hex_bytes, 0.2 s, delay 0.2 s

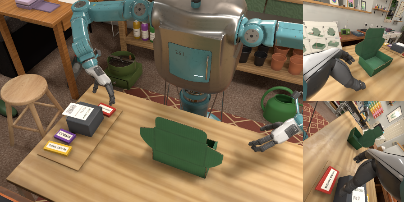R -229 890 988, -9 98 -16, 75 -4 -66, 96, tips 15 -11 123, 21 105 125, 4 105 125. L 360 851 714, -57 71 42, 60 0 80, 75, tips 15 -2 124, 21 -92 126, 4 -92 125. Base. Camera 1728, -2 68 73, 100 2 0

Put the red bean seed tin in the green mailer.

8087CF8167F780076A012800800800800800800800800800800800800800800800373800800800800800800800800800800800800
